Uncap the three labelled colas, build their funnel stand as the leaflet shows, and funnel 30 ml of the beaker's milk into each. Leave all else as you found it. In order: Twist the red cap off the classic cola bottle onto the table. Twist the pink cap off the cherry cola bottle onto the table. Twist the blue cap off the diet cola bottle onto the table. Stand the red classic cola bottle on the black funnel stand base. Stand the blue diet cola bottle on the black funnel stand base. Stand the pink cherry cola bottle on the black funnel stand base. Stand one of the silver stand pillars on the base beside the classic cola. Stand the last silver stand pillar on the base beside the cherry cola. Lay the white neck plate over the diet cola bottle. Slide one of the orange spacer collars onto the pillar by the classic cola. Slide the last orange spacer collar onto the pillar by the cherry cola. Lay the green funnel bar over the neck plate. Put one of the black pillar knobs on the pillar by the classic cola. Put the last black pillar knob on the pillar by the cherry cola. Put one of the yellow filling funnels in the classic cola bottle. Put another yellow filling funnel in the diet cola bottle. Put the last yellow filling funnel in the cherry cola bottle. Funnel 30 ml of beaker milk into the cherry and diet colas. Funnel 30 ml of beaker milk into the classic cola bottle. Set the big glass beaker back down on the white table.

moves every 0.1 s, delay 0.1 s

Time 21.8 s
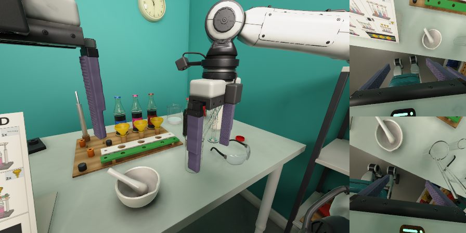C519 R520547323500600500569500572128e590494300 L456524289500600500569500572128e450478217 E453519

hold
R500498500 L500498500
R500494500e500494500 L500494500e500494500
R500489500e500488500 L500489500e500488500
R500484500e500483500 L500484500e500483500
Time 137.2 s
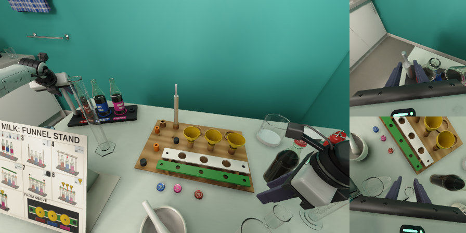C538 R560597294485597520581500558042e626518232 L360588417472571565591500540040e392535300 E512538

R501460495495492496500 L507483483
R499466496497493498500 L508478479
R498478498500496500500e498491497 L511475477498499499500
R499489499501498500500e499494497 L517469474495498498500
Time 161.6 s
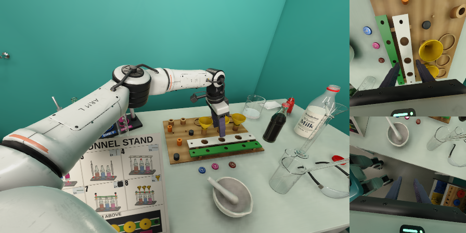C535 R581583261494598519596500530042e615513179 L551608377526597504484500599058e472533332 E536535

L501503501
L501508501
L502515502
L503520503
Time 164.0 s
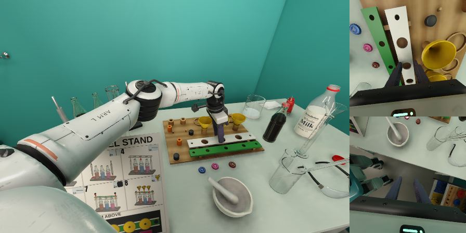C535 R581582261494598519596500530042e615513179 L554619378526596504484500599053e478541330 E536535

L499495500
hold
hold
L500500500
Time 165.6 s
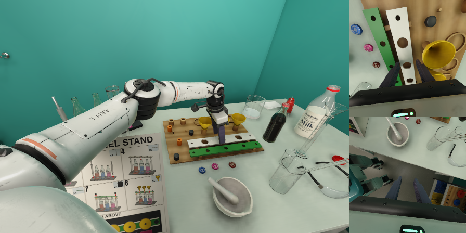C535 R581583261494598519596500530042e615513179 L554620378526596504484500599058e478541330 E536535

L503509500
L502508500
L502506500
L501504500
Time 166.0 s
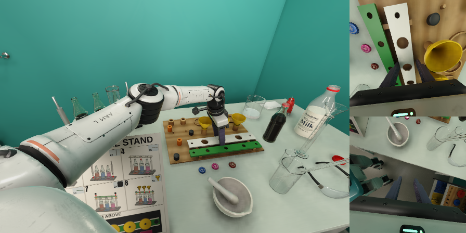C535 R581583261494598519596500530042e615513179 L555624378526597504484500599058e480544329 E536535

L501502500
hold
hold
L500500500500499500482
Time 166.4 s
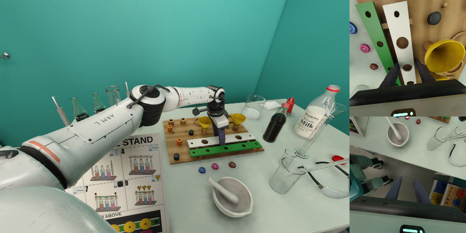C535 R581583261494598519596500530042e615513179 L555624378526597504485500599058e481544329 E536535

hold
hold
hold
hold
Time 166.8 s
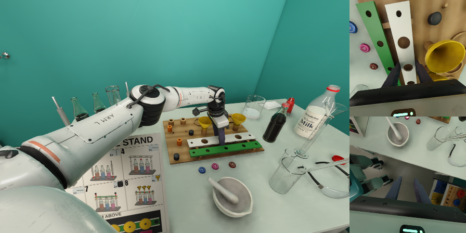C535 R581583261494598519596500530042e615513179 L555624378526597504484500599049e480544329 E536535

hold
hold
hold
L499495500
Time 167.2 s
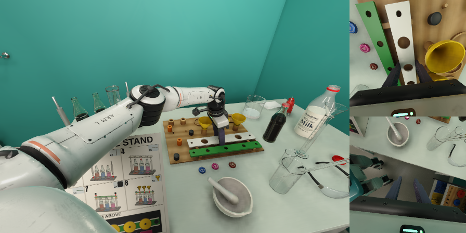C535 R581583261494598519596500530042e615513179 L555624378526597504484500599049e480544329 E536535

L497490500
L495481499e490483506
L493474498
L492469499
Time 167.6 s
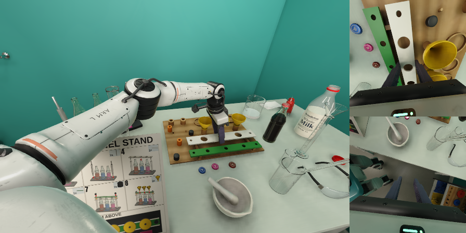C535 R581583261494598519596500530042e615513179 L553617378526596505484500599049e476538331 E536535

L491469499
L490468498
L487467499
L474466502
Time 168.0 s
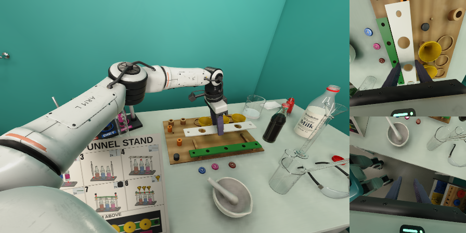C535 R581583261494598519596500530042e615513179 L548603377526596505484500599049e468529333 E536535

L460467506
L451470508
L449472508
L449474509
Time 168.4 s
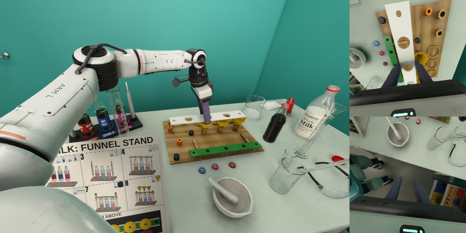C535 R581583261494598519596500530042e615513179 L528589381526596505484500599049e449522335 E536535

L448475510
L447476510500499501500e463490494
L447476510
L447477509
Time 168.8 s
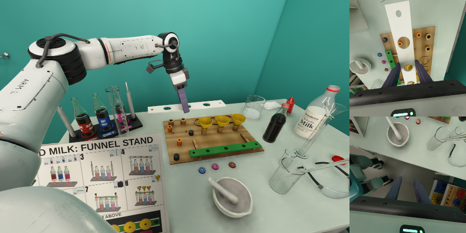C535 R581583261494598519596500530042e615513179 L505578385526596505483499599049e431518333 E536535

L447478510
L447479510500499500500
L446480510500498501500
L445481510500497501500
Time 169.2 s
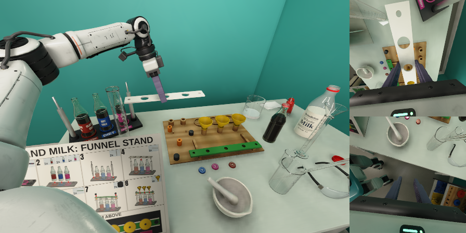C535 R581583261494598519596500530042e615513179 L481569390526596505481499598049e418518329 E536535

L445482510500497500500
L444484510500496500500e483498492
L444486510499495501500e487497491
L444488509500495501500
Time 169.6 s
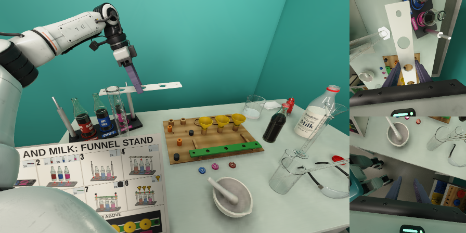C535 R581583261494598519596500530042e615513179 L456562395526596506476500597049e409518325 E536535

L444490509500494501500
L443492510500492501500
L442494510500491501500
L442498509500491500500
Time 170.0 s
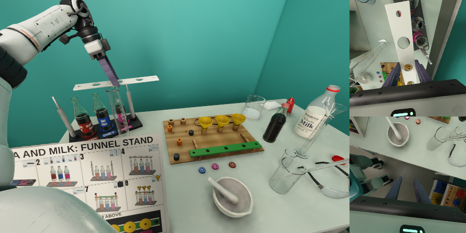C535 R581583261494598519596500530042e615513179 L431558399525597509465500594049e406518323 E536535

L443503509500490500500
L447508508500489501500
L454512507501490502500
L471512505501493502500
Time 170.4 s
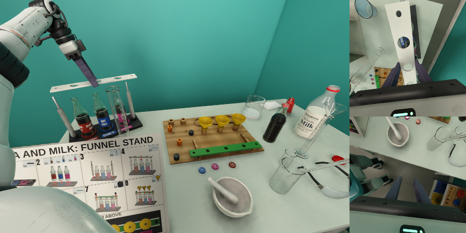C535 R581583261494598519596500530042e615513179 L408561403524596513451500587049e408518324 E536535

L487510503
L496506502
hold
hold
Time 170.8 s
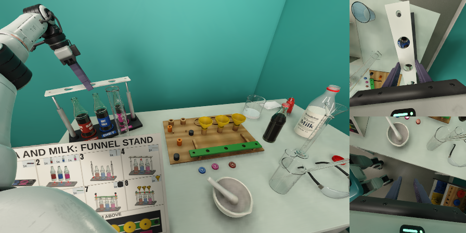C535 R581583261494598519596500530042e615513179 L404564403522597513449500586049e408519324 E536535

hold
hold
L500502500500499500500
L500506500
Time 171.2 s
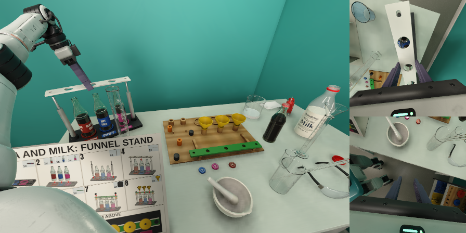C535 R581583261494598519596500530042e615513179 L404564403522597514449500586049e407520324 E536535

L500509500500499499500
L500509500
L500508500
L500506500
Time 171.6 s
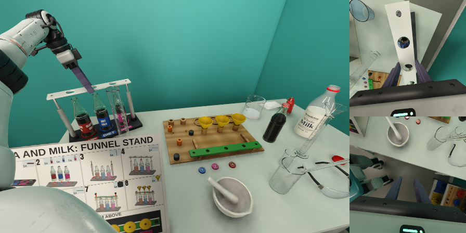C535 R581583261494598519596500530042e615513179 L404568403522597514448500585049e405522323 E536535

hold
hold
hold
hold
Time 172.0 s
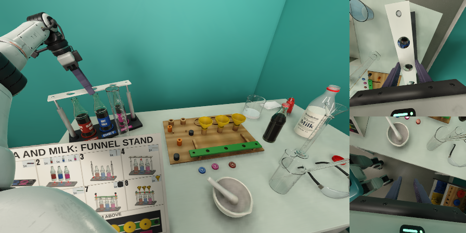C535 R581583261494598519596500530042e615513179 L404569404523596514448500585049e404523323 E536535

hold
hold
L500499500
hold
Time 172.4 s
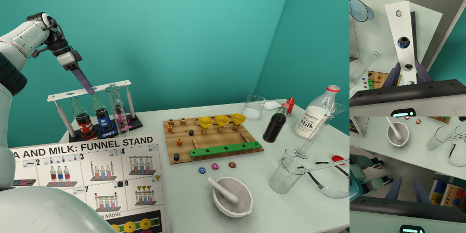C535 R581583261494598519596500530042e615513179 L404569404523596514448500585049e404522323 E536535

hold
L501505500
L501511500
L500516500
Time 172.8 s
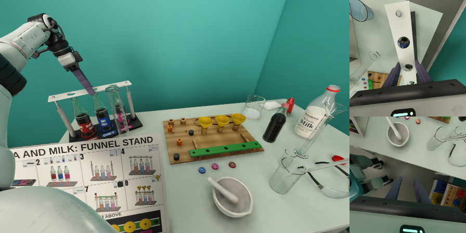C535 R581583261494598519596500530042e615513179 L404571404522597514448500585049e403524323 E536535

L499520500500500500500
L500520500
L500517499
L500511500
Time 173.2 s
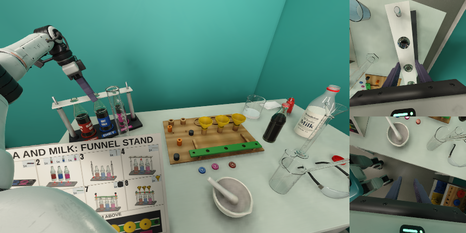C535 R581583261494598519596500530042e615513179 L404580404522597514448500585049e400528321 E536535

L500507500500500500513
L500503500
hold
hold
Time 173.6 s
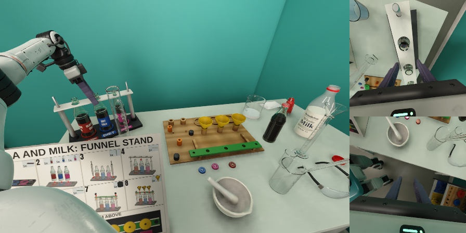C535 R581583261494598519596500530042e615513179 L404582404522597514448500585062e399528321 E536535

hold
hold
L499496499
L498490499
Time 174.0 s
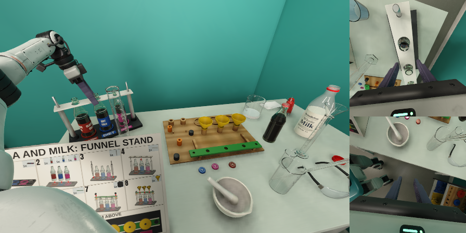C535 R581583261494598519596500530042e615513179 L404581403522597514448500585062e399528321 E536535

L496481498
L495474496
L493470496
L496471496500500501482
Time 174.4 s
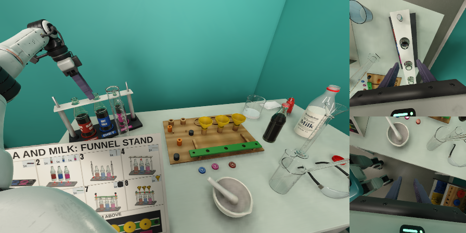C535 R581583261494598519596500530042e615513179 L402570402522596514448500585062e401524322 E536535

L514482496498503503500e506487501
L532493496496506506500
L546499496495509510500
L553503496494511512500
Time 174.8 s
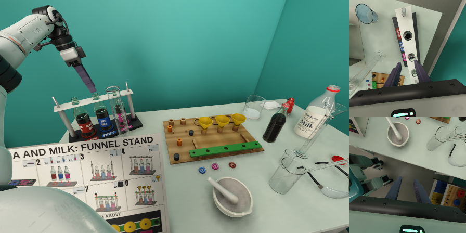C535 R581583261494598519596500530042e615513179 L414565400514599508455499590044e405520323 E536535

L556505496493512513500
L555507497494512514500
L554511498495513515500
L553514498495515515500
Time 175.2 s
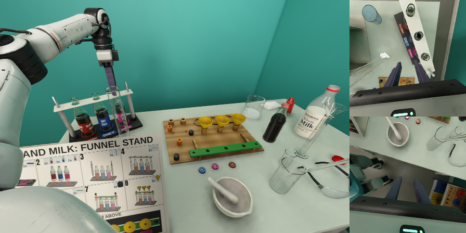C535 R581583261494598519596500530042e615513179 L438569398492600499473499596044e420516330 E536535

L552518499496516515500
L550521501498516514500
L549526502499516512500
L547530502500516510500
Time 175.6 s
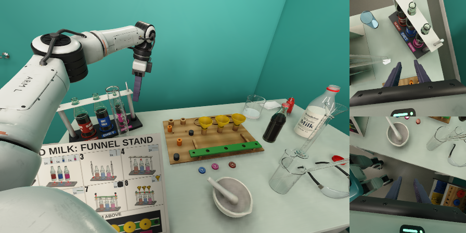C535 R581583261494598519596500530042e615513179 L461578398470595499498500600044e442518335 E536535

L546533502500516507500
L545536503501516505500
L543540503501515502500
L541542503500514499500
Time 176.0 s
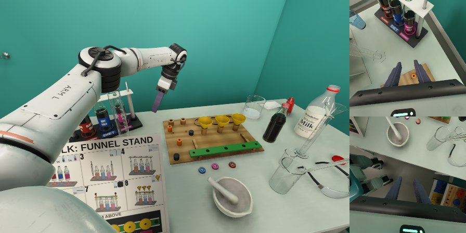C535 R581583261494598519596500530042e615513179 L481594399462592508522500598044e459526335 E536535

L539542503500514497500
L534539502499512496500
L522527502499508497500
L512515502500504498500
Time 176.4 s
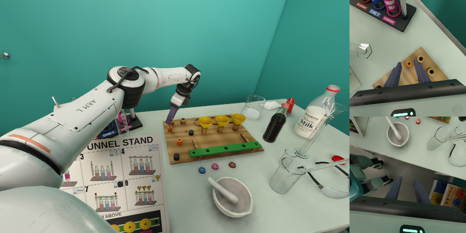C535 R581583261494598519596500530042e615513179 L495611399467594513538501592044e469536333 E536535

L504506501
hold
L500500500500500499500
hold
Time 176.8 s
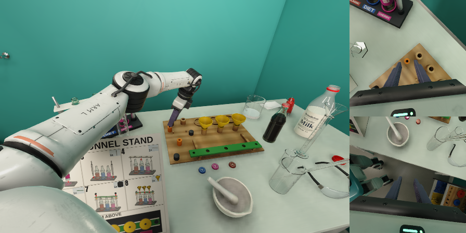C535 R581583261494598519596500530042e615513179 L496612400469594514540500592044e470537333 E536535

hold
L499503500
L497508501
L495515501
